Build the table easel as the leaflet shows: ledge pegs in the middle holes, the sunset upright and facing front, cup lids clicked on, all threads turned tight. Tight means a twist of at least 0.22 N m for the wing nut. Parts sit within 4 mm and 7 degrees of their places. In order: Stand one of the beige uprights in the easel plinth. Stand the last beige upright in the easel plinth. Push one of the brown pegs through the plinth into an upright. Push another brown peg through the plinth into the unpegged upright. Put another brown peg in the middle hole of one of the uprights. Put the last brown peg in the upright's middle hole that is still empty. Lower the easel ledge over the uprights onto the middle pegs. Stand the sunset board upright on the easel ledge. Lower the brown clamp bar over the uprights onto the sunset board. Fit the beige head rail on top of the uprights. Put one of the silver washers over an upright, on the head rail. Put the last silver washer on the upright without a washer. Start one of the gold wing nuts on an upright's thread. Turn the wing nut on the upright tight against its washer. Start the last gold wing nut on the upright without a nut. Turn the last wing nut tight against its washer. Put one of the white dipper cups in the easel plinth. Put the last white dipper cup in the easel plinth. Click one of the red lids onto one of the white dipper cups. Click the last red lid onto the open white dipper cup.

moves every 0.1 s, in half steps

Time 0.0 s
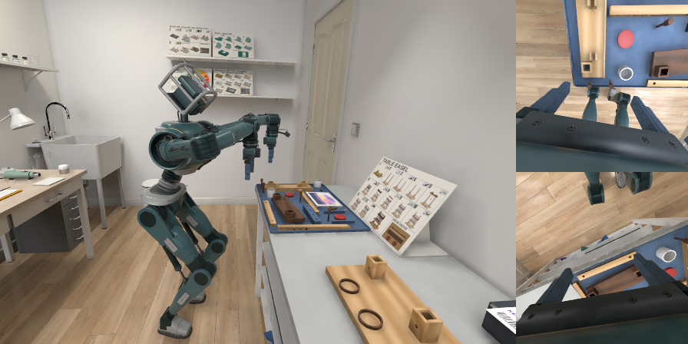C515 R492578521500600499514501599110e455534457 L521576591500600499486499401110e491530660

hold
L498502506
L493504512
L483510535
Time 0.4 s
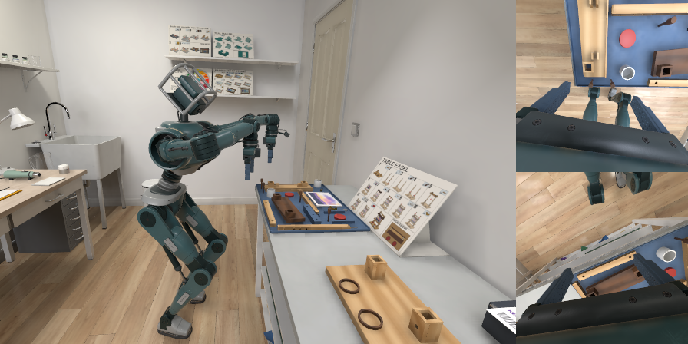C515 R492578521500600499514501599110e455534457 L520577593500600499486499401110e491531661

L471518559
L462524580
L457528593
L453528598
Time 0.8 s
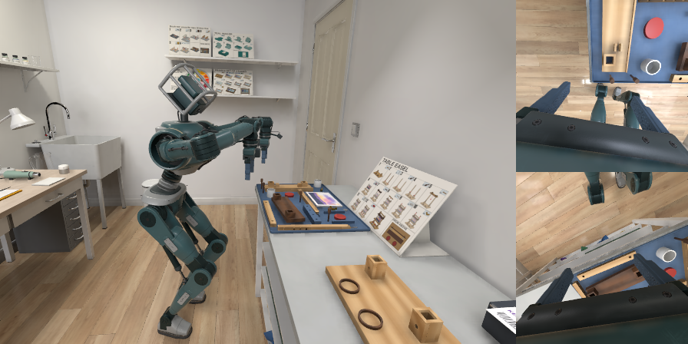C515 R492578521500600499514501599110e455534457 L513581608500600499486499401110e482535677

L452528597
L452530597
L453530598
L455528592
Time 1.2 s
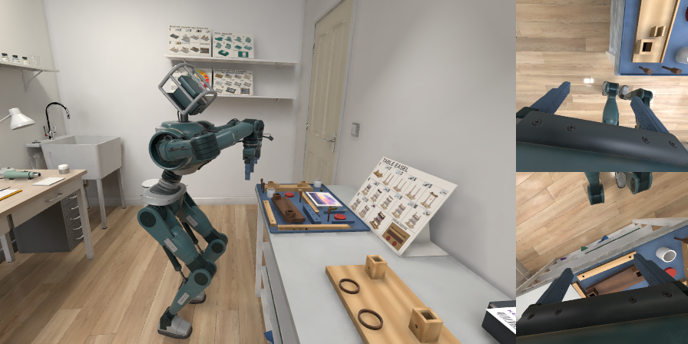C515 R492578521500600499514501599110e455534457 L501588632500600499486499401110e464542695

L460524583
L470518563
L482512539
L492506517
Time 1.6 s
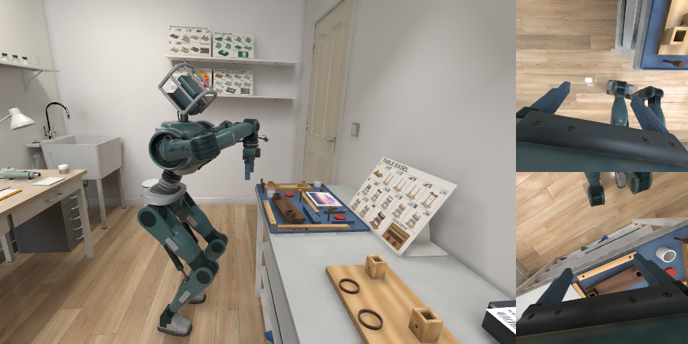C515 R492578521500600499514501599110e455534457 L496592644500600499486499401110e449546702

L496502505
hold
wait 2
B501498504
B503492513
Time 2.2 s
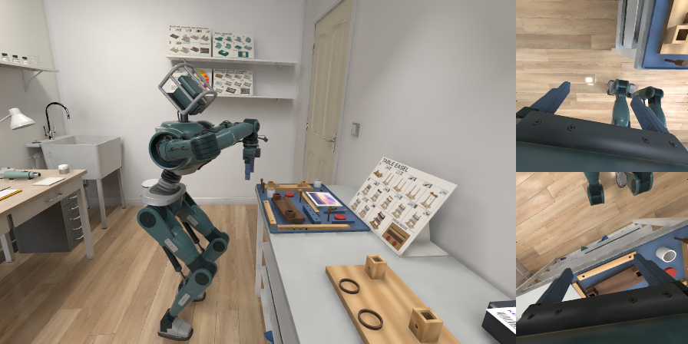C515 R492578522500600499513501599110e456534457 L495592645500600500487500401110e448547703

B505484526
L501500498 B507476538
B509472545
B511470549
